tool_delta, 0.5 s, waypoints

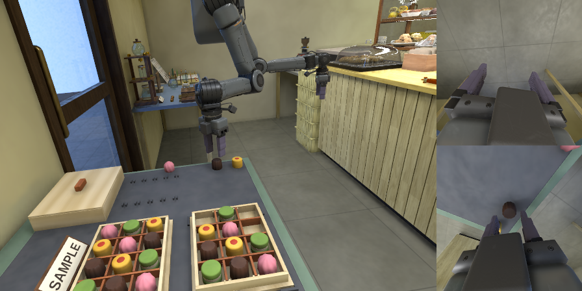R -40 373 836, 0 100 0, -73 0 68, 48. L 581 379 1551, 0 100 0, -14 0 -99, 94. Base. Camera 1369, -3 39 92, 100 8 0

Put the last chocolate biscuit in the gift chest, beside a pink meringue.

R499501535500500500497 L500500500 B500500500
